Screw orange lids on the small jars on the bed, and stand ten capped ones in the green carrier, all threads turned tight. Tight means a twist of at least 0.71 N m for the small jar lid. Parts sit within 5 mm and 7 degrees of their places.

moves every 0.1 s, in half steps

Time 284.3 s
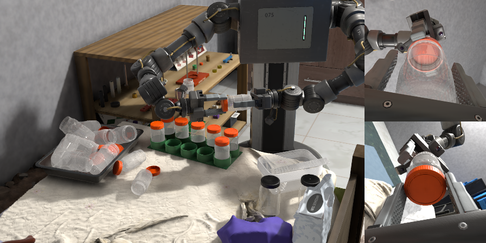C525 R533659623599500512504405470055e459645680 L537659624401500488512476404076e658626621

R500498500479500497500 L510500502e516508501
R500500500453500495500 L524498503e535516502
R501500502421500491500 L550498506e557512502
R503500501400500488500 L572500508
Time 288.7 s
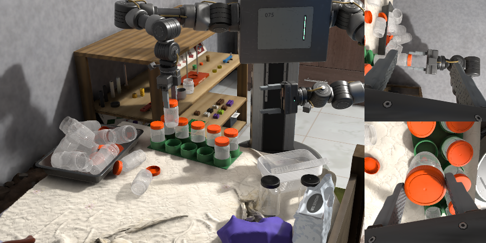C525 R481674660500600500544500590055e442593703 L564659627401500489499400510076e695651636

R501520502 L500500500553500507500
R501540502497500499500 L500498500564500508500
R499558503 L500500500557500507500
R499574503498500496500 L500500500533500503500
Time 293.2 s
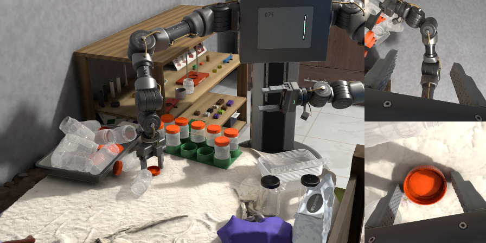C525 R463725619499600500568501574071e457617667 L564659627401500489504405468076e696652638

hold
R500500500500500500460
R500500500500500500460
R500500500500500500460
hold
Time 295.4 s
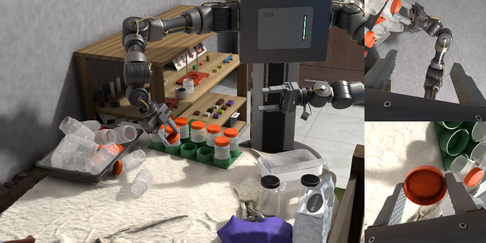C525 R486690621555583506553459574055e452605675 L564659627401500489504405468076e696653638

R574452505503498458500
R572452506502498461500
R574452505502498461500
R574450505501498459500
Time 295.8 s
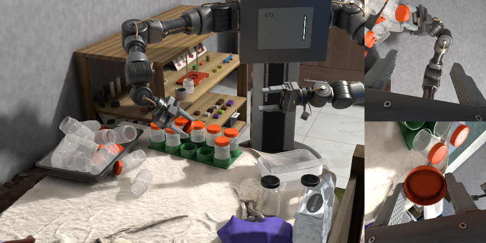C525 R501680622576564509538444574055e451608676 L564658627401500489504405468076e696653638

R572450506503498458500
R572450504504500460500 L497500499
R572450504502500461500 L490500498
R570450505501500459500 L479500497
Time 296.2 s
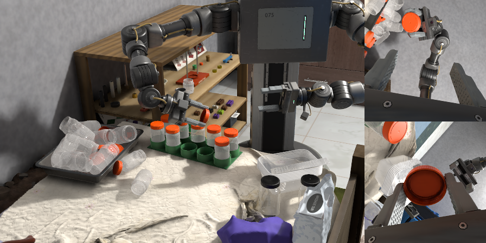C525 R517669623591539511520434573055e450614679 L563659627401500489504405468076e695653637

R570454505501500459500 L458500497
R569458503502500461500 L439500495
R564466503501500463500e505548511 L428500492e428504483
R556476505502500468500 L428498492e427502484
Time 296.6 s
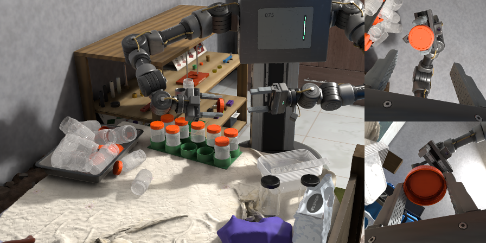C525 R531661624598513512500431572055e450624681 L551659626401500489504405468076e684654635

R541486506502502477500 L441498494e441502490
R527494504501502484500 L460500496e460502496
R513498500 L483500497
L496500500
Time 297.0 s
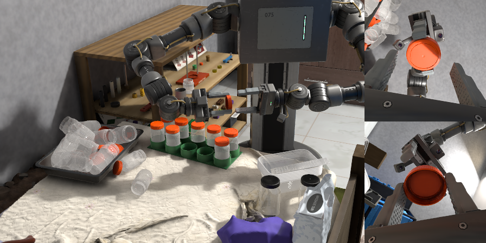C525 R537659624599500512492431572055e451630682 L542658625401500489504405468076e675655633

hold
hold
R503500501 L496500500
R510500502 L490500498
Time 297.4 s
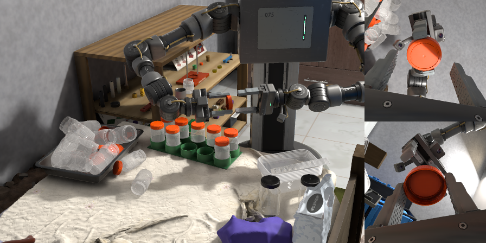C525 R537659624599500511492431572055e452630682 L542658625401500489504405468076e674655633

R514498502 L483500497
R516498501500498500500 L481500498
R513500500 L484500499
R512500501 L490500498500500500460
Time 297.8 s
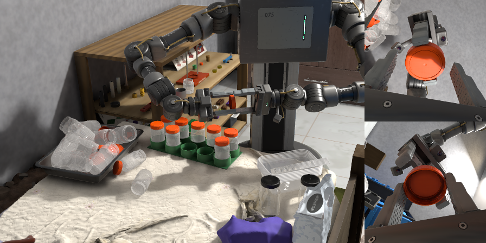C525 R540658624599500512491431572055e452631681 L539659624401500489504405468076e671655633

L493498499500500500460
L496498500500500500460
L498500501500500500460e498510505
L500500500500498500460e500510504
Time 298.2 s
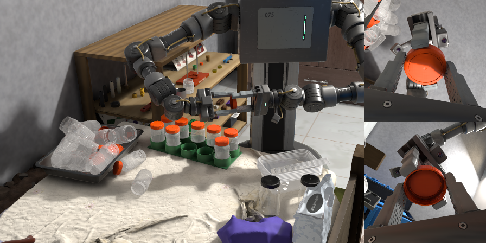C525 R541658625599501512491431572055e452631681 L537659624401500489503405468054e670656633

L500500500500498500490
L500498500500500500490
L500498500500500500490
hold
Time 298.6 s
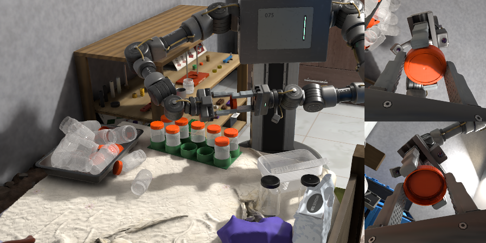C525 R541658625599500513491431572055e452631681 L537659624401500488503405468054e670656633

hold
hold
R500500500500500500517
hold
L500500500
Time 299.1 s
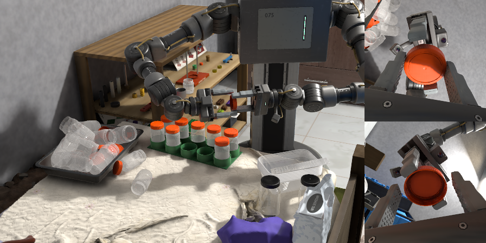C525 R541658625599500513491431571072e452631681 L537658624401500488504405468054e670656634

hold
L507500501
R496500500 L519500502
R488500499 L536500504
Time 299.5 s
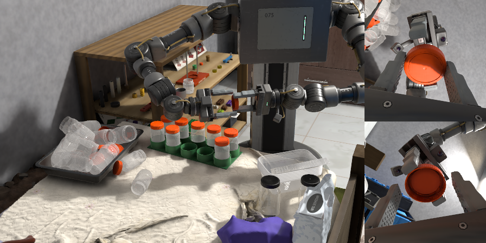C525 R540659625599500513491431572072e452631681 L540659625401500488503405468054e671656634

R481500498 L555500506
R472502498497500504494 L560500508
R465506498493500508500 L555500506
R457514499487498514500 L537500506e536494504
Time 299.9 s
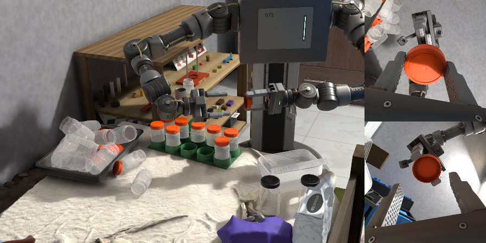C525 R535659624599503512493432573066e451629682 L550659626401500488503405468054e682657636

R451522500482494518500
R449526501478492523500 L503500501
R445530503474490524500
R444532504472490528500
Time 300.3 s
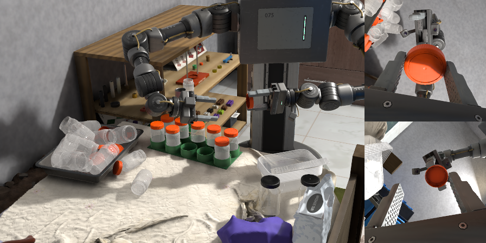C525 R523665625596522516499446584066e450619679 L552659626401500488504405468054e685656636

R443532502472488528500
R443532502472486528500
R441532503474484529500
R441532503474484529500
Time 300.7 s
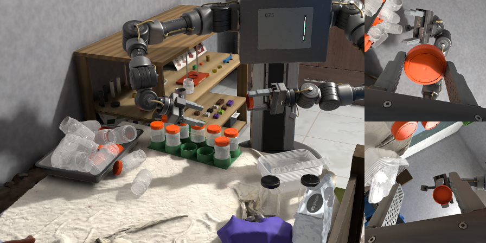C525 R510672625588544518499463593066e451609675 L552659626401500488504405468054e685656636

R441530503476482528500
R441532503476480528500
R440530501476480528500
R440530501476480528500
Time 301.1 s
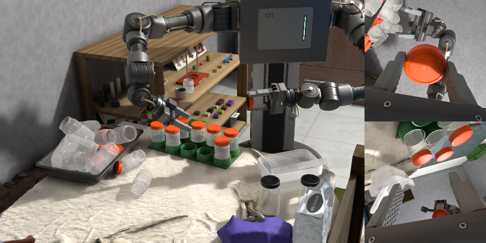C525 R499678626577561519493477597066e454601671 L552659626401500488504405468054e685656636

R440530501478478527500e509488487
R438530502480476526500e506498486
R438530502480476526500e505498493
R438530502482476527500e505498493
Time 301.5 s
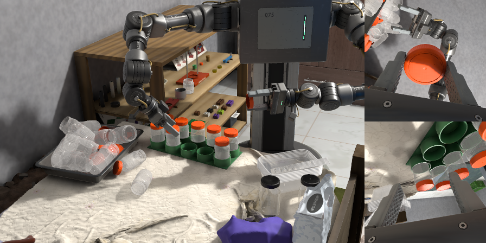C525 R485685626559579520479492597066e455599669 L552659626401500488504405468054e685656636

R440530501482474527500e504498494
R438530502485472528500
R438528502485474528500
R438526502487474527500e498500501
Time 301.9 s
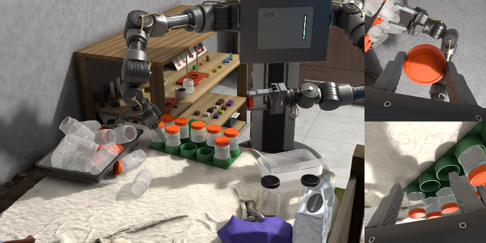C525 R472691626538590519462497592066e456598668 L552659626401500488504405468054e685656636

R438526502487472527500e497504504
R436526501489470528500
R437526501491472527500
R437524501491472527500e498508501
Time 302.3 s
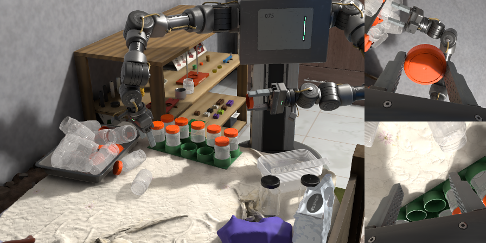C525 R459696627517597518444494583066e456598668 L552659626401500488504405468054e685656636

R436526501491470527500e497514504
R438524502493472526500e495516507 L500500500
R445522501497474524500e496514502
R455516500497480521500e496508502
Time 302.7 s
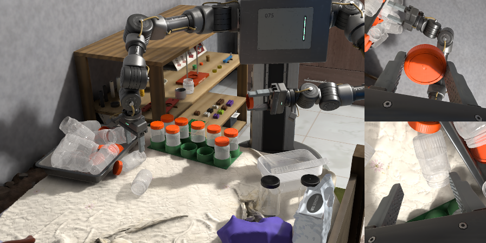C525 R446701627496599516430486570066e455602669 L552658626401500488504405468054e685656636

R469510500498486514500
R480508501498490510500
hold
hold
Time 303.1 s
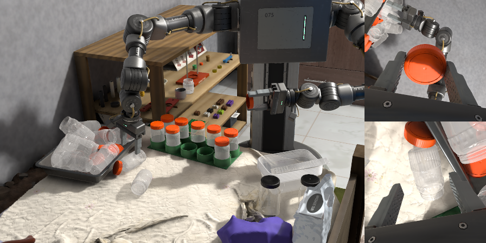C525 R443702627489598514427482566066e455602669 L552659626401500488503405468054e685656636

hold
R506504508
R513512516
R518528527500502500500e486522521
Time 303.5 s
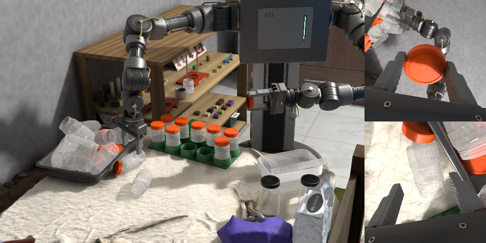C525 R444704629489598514427482567066e454602670 L552659626401500488504405468054e685656636

R518540531e485530523 Le500502500
R514552531
R509554522498500501500
R502550517
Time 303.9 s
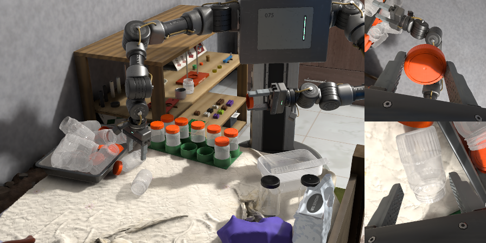C525 R447715635488598514428482567066e452609673 L552659626401500488503405468054e685656636

R498540510
R496528505
R498516501
hold
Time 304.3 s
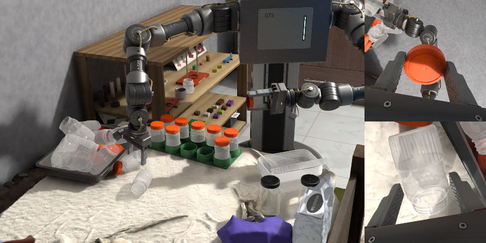C525 R446720636489598514428482567066e453612673 L552659626401500488503405468054e685656636

hold
R500500500500500500460
R500500500500500500460
R500500500500500500460
R500498500500500500490
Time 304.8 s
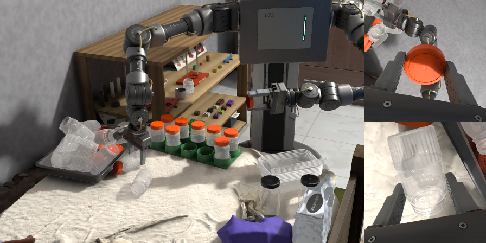C525 R446720635489598514428482567056e453612673 L552659626401500488503405468054e685656636

R500498500500500500490
R502490499500500500490
R504480498500500500490
R504458495500502500500
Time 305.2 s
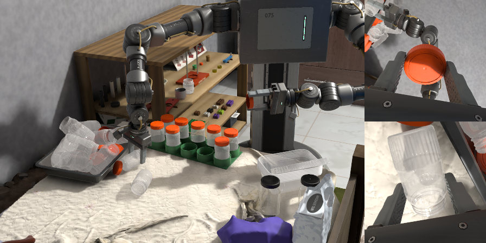C525 R447718635489598514428482567055e453611673 L552659626401500488503405468054e685656636

R508440494499504498500
R522426491497510499500
R537420490496514500500
R559422488496520500500
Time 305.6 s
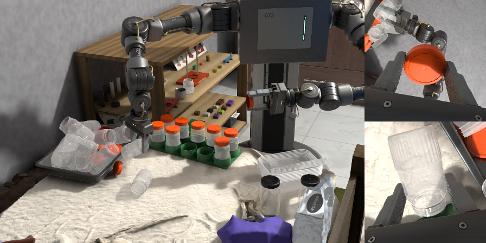C525 R451704633490599512432484572055e450605677 L552659626401500488504405468054e685656636

R578428485495522498500e503462496
R592436482495524498500e511456483
R598440481495524498500e519454472
R601442482495524498500e521456471
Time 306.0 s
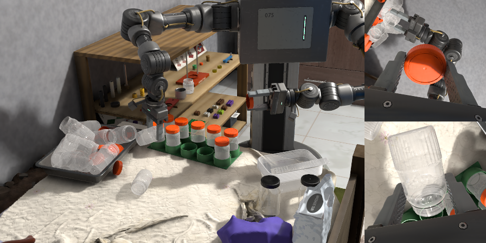C525 R468690630492599509445488583055e452596674 L552659626401500488503405468054e685656636

R603438481494524496500e529450465
R602440484495524496500e533454463
R603440481495526496500e540448459
R600442480495526496500e543448460 L493500499
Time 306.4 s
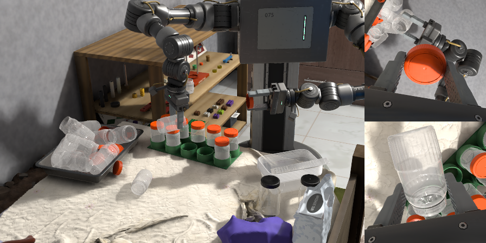C525 R487679627495600506459492591055e459586667 L552659626401500488504405468054e685656636

R601440482495524496500 L483498497
R602442484495524496500e549448464 L467498497
R600446485494524496500e558442464 L455500496
R593456488496522497500 L450500494
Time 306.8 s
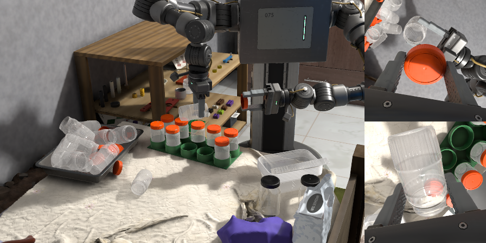C525 R511665623498600502477498597055e469574659 L546659625401500488504405468054e678656635

R584468493496520497500 L450498494
R562482498498514496500 L461498495
R540492500498508496500 L476500497
R521498501499504498500 L490500498
